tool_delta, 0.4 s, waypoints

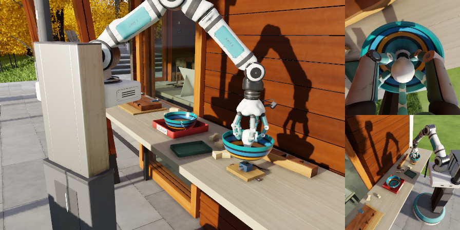R 304 381 1025, 0 100 0, -65 0 -76, 63, tips 0 -39 147, 38 -12 147, 23 32 147, -23 32 147, -37 -12 147. Base. Camera 547, 0 28 96, 100 -1 0

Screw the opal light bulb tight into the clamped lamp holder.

R500500500500500411500t500500500i500500500m500500500r500501500l500500500 B500500500
